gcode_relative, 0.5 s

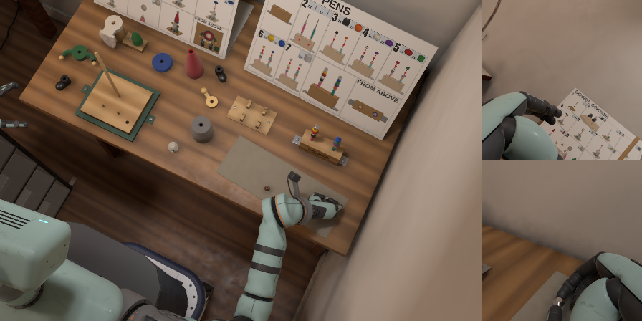R 518 -405 5, 58 2 -82, 5 -100 0, 3, tips 15 26 91, 15 48 92, 5 36 62. L 350 329 210, 72 -69 -1, -69 -72 -9, 81, tips 13 10 103, 18 -89 104, 3 -89 105. Base. Camera 141 -353 1368, 26 13 -96, 44 -90 -1

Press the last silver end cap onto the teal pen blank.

T1 G91 G1 X0.9 Y0.8 Z13.3 A0.0 B0.0 C0.0 S0.0
T1 M100 (thumb) 0.9 5.4 -1.4
T1 M100 (index) 1.2 -4.0 -1.4
T1 M100 (middle) 0.1 0.0 -5.6
